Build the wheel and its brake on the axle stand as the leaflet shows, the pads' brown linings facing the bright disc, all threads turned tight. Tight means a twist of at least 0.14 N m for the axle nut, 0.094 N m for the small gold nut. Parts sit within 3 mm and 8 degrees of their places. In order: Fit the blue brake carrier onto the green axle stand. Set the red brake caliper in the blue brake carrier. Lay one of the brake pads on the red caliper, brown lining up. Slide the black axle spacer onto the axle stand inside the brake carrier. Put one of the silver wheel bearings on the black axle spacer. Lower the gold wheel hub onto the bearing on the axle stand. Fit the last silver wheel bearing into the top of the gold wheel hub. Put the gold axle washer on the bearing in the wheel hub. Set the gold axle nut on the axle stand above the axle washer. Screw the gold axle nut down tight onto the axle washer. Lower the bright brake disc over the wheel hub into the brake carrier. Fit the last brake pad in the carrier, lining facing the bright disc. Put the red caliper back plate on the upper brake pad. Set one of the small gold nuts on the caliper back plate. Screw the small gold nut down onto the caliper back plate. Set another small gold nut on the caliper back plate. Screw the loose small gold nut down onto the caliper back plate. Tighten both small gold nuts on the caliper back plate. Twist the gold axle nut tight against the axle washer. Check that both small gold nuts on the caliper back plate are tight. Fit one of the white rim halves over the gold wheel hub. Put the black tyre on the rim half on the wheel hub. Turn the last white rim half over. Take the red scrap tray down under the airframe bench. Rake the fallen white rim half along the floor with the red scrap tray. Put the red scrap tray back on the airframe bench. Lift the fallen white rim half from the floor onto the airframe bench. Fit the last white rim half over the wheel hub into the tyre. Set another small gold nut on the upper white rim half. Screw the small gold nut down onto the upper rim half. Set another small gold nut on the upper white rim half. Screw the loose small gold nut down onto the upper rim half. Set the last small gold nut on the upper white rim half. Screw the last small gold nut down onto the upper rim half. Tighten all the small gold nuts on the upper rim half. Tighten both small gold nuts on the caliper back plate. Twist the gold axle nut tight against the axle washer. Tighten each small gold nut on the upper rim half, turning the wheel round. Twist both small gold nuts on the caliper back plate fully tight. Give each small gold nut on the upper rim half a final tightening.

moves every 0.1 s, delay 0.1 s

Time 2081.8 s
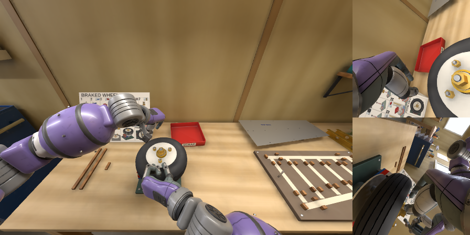C535 R487586310492524597401505490009t515530624i515566625m506543575r490540566e581597249 L478578349478592533435511425009t515470625i515436625m506456574r490460566e407553284 E500534

Ri500498500
hold
hold
R500500501500499500500
R500500502500499501500
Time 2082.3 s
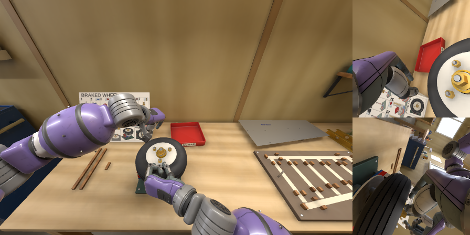C535 R487586311486525596401500486008t515530624i515564626m506543574r490540566e584596249 L478578349478592533435511425009t515470625i515436625m506456574r490460566e407553284 E500534

R501501504500498501500
R501502505500498501500
R501501506500497501500
R500501506500496502500
R501502507500496502500
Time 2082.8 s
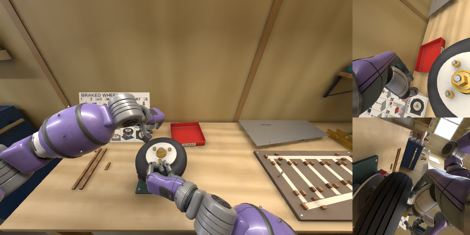C535 R487587313482524595402498482008t515530624i515564626m506543574r490540566e586594250 L478578349478592533435511425009t515470625i515436625m506456574r490460566e407553284 E500534

R501502507499496502500
R500501506
R500501505500497501500
R500501503
R500500503500499501500
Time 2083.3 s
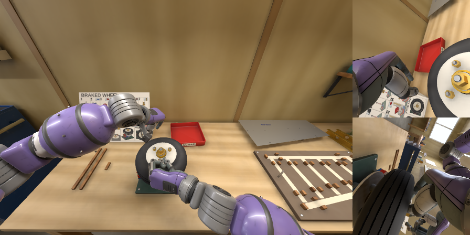C535 R487587316476524594403495476008t515530624i515564626m506543574r490540566e590590253 L478578349478592533435511425009t515470625i515436625m506456574r490460566e407553284 E500534

hold
hold
hold
R500501499
hold
hold
